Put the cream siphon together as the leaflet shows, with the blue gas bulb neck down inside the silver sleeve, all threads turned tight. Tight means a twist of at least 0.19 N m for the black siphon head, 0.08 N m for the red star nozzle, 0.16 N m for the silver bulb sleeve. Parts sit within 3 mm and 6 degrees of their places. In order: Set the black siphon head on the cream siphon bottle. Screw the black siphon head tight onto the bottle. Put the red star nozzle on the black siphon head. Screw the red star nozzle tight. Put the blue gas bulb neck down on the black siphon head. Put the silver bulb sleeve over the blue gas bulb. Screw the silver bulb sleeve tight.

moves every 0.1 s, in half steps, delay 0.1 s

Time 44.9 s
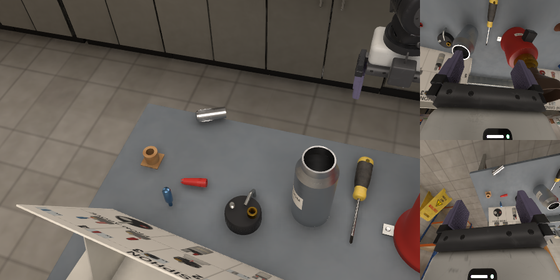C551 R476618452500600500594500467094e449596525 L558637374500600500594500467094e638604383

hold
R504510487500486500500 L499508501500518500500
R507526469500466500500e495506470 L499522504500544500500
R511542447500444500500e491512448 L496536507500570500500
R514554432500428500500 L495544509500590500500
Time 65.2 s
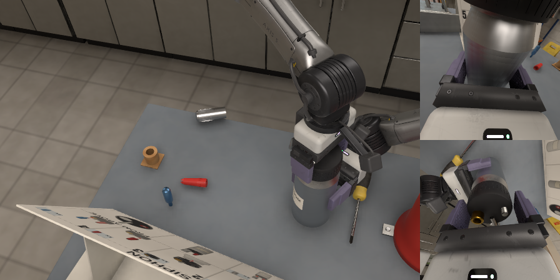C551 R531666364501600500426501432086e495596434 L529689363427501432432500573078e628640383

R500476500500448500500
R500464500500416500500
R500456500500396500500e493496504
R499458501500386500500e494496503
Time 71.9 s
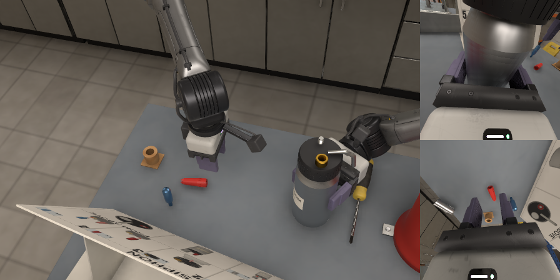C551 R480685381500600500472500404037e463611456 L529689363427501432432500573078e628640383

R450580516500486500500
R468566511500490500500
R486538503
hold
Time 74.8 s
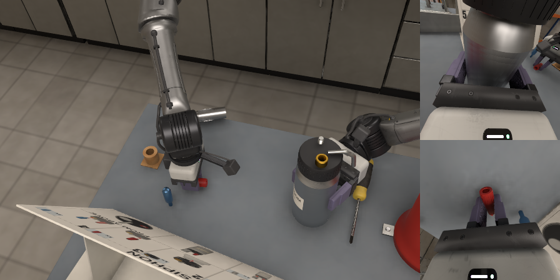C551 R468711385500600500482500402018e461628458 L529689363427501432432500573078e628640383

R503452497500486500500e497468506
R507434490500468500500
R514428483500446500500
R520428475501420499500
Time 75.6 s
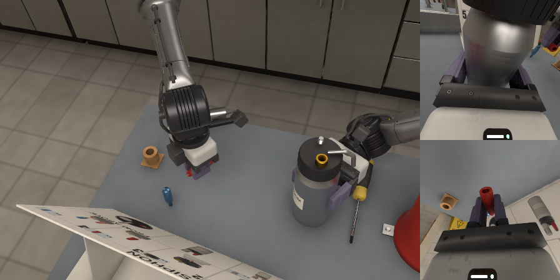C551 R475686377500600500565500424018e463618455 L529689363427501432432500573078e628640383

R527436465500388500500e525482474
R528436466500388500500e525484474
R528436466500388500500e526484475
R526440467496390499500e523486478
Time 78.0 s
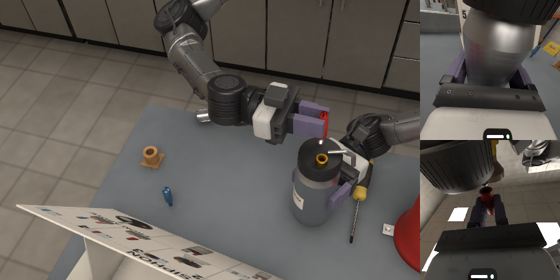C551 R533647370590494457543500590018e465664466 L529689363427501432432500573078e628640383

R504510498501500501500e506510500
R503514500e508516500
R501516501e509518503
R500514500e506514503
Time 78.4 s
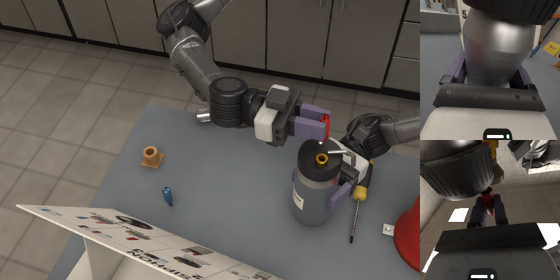C551 R534649370590494457543500590018e466666466 L529689363427501432432500573078e628640383

R500514500
hold
hold
R500500500
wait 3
R500500500500500500510
R500500500500500500508
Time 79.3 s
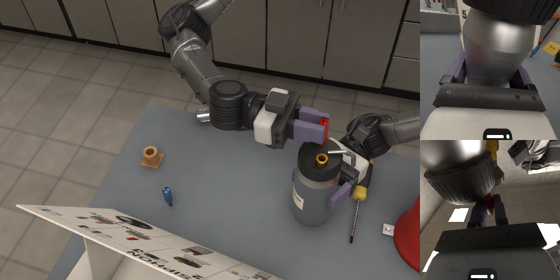C551 R533651370590494457543500590018e466668466 L529689363427501432432500573078e628640383

hold
hold
hold
R503502500508486515500
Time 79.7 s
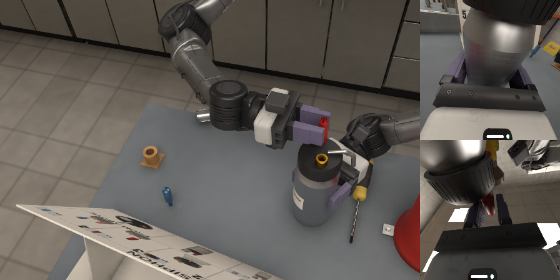C551 R533651370590494457543500590026e466668466 L529689363427501432432500573078e628640383

R507504501515470536500
R506502500516456559500
R504504501515446574500e518380419
R502504504510440583500
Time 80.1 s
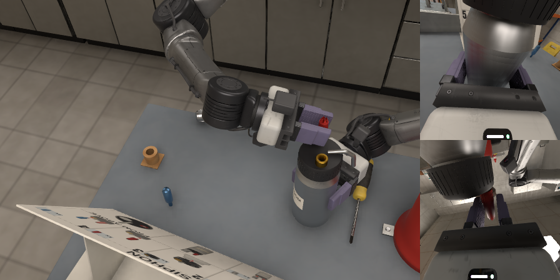C551 R535652370595526480520500598026e466657458 L529689363427501432432500573078e628640383

R499504504502438586500
R496504504491436590500e564392425
R494504503481436588500
R493504502470436582500
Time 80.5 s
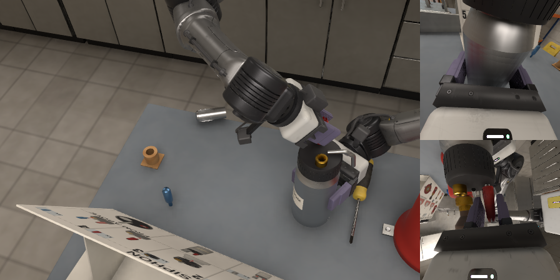C551 R534653371561578515475501597026e476632441 L529689363427501432432500573078e628640383

R493504499465438576500e536430479
R494502497463446564500
R496500496465456549500
R499500499477472528500
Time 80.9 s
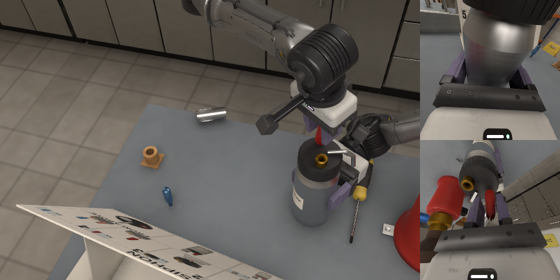C551 R532653371508599507437500578026e484617436 L529689363427501432432500573078e628640383

R500500500490488510500
R500502500
hold
R501500499500500500500
hold
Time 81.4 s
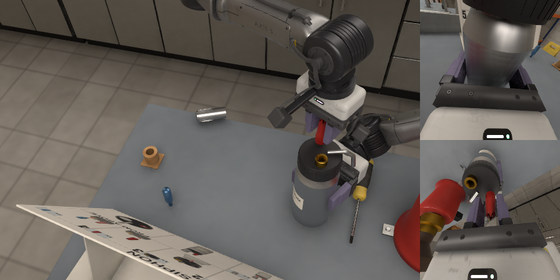C551 R532653370500600500431500572026e484615436 L529689363427501432432500573078e628640383

R500500500500500500482
hold
hold
hold
hold
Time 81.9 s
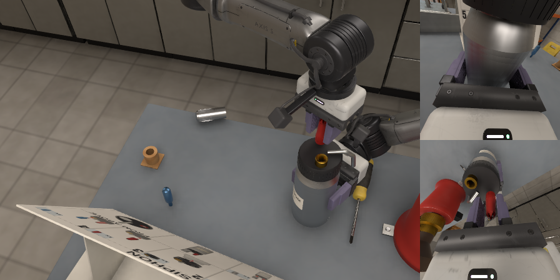C551 R532653370500600500431500572022e484615436 L529689363427501432432500573078e628640383

hold
R501502499500516500500
R501502499500558500500
R500502500500596500500e500492500
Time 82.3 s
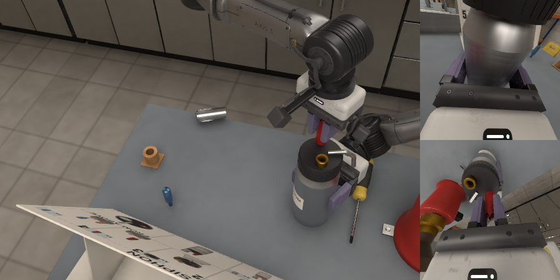C551 R532653370499600500434500575016e484615436 L529689363427501432432500573078e628640383

R501502501500612500500
R500502500500612500500
R501502499500612500500e501492501
R503502500500612500500
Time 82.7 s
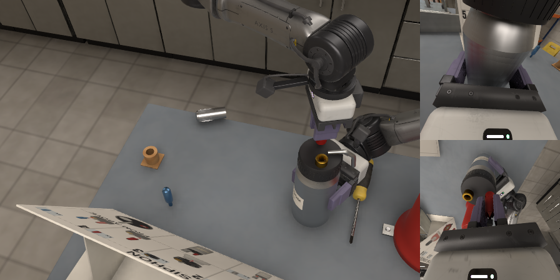C551 R532653370499600500502500600016e484614436 L529689363427501432432500573078e628640383

R501502501500612500500
R501502501500612500500e500490503
R500502500500612500500 L500500500501500499500
R503502500500612500500
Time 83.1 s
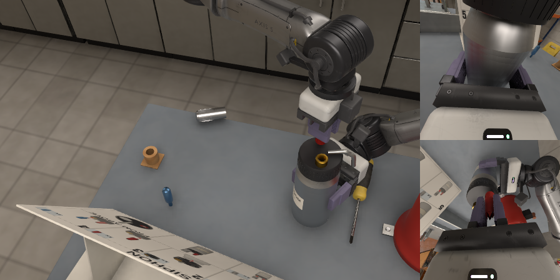C551 R532653370499600500575500566016e484612436 L529689363427501432432500573078e628640383

R503502500500612500500 L500500500
R501502501499612499500e499492501
R501502501499614499500
R501502501500612497500e499486504
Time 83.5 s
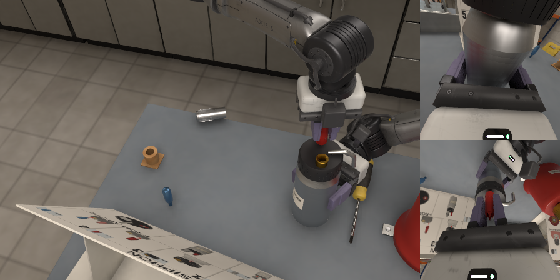C551 R532653370500600500600500490016e484610436 L529689363426501432432500574078e628640383

R503502500501612499500
R503502500500612500500
R504502501500612500500
R501502501499612499500e500486503
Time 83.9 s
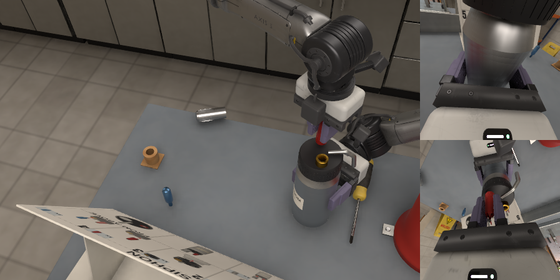C551 R532653370500600500561500420016e485608437 L529689363426501432432500574078e628640383

R501502501499612499500
R503502500499612499500
R503502500500612500500e504488501
R503502500500594500500
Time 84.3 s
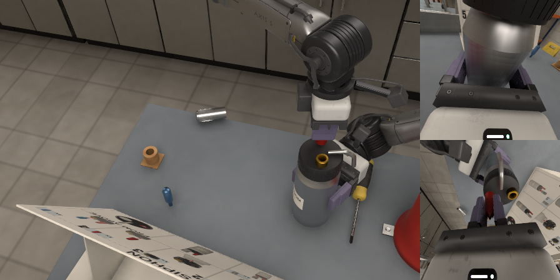C551 R532653370500600500483500401016e485605437 L529689363427501432432500573078e628640383

R503502500499552499500
hold
hold
R500500500500500500500
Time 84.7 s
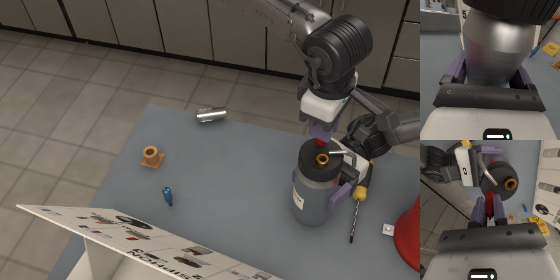C551 R532653370500600500443500418016e485604438 L529689363427501432432499573078e628640383

hold
hold
hold
R500500500500500500500
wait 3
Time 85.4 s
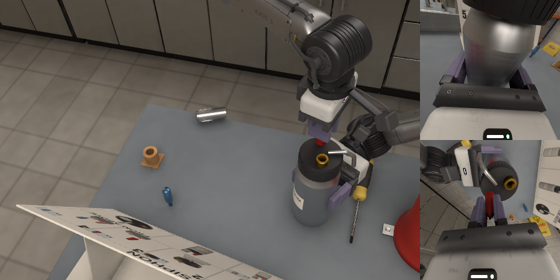C551 R532653370500600500442500419016e485604438 L529689363427501432432500573078e628640383

hold
R500500500500500500510
hold
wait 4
R500500500500476500500
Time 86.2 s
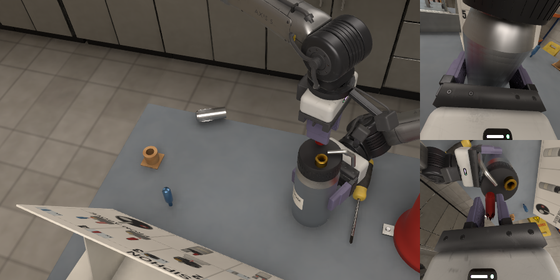C551 R532653371500600500442500418026e485604438 L529689363427501432432500573078e628640383

R503500500500430500500
R503502500500394500500
R501502499500380500500e499512499
R500502500500378500500
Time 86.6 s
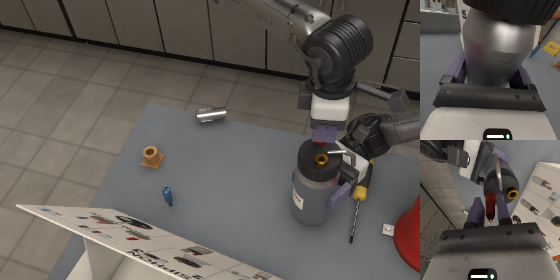C551 R532654370500600500493500400026e485606437 L529689363427501432432500573078e628640383

R500498500500378500500
R500500500500378500500e499510499
R500502500500378500500
R500500500500378500500
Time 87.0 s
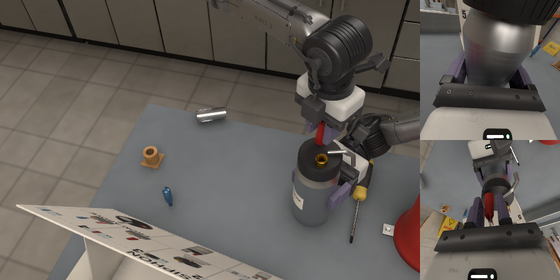C551 R532654370500600500573499432026e484609437 L529689363427501432432500573078e628640383

R500500500501378501500e501512496
R500500500501378501500
R500500500500378500500e501508496
R500500500500378500500
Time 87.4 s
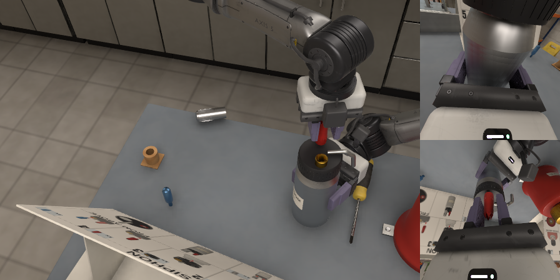C551 R532654370500600501599500515026e484611436 L529689363427501432432500573078e628640383

R500500500500378500500e499504501
R500502500500378500500
R500500500500378500500
R500500500500378500500e500510497
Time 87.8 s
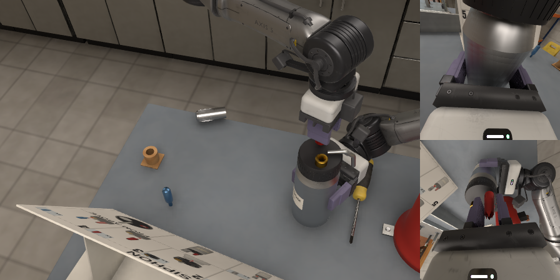C551 R532654370500600500550500586026e484613436 L529689363427501432432500573078e628640383

R500500500500380500500
R500500500500380500500e500502500
R500502500500378500500
R500500500500378500500
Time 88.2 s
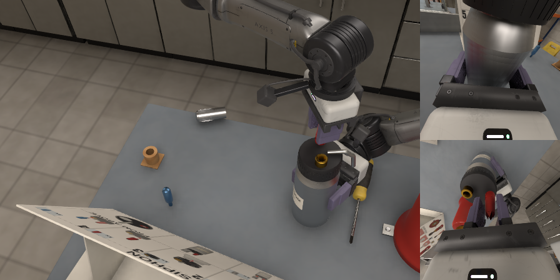C551 R532654370500600500465500594026e484615436 L529689363427501432432500573078e628640383

R500498500500378500500e499502501
R500500500500400500483
R499500499500446500500
R500502500
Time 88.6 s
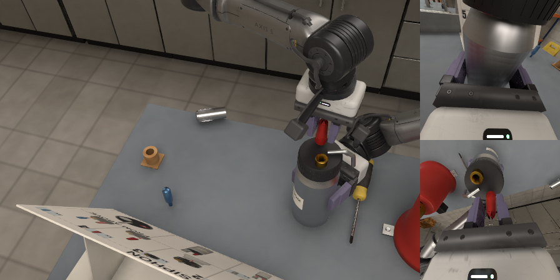C551 R532654370500600500410500543026e484615436 L529689363427501432432500573078e628640383

hold
hold
hold
R501500499499522499500
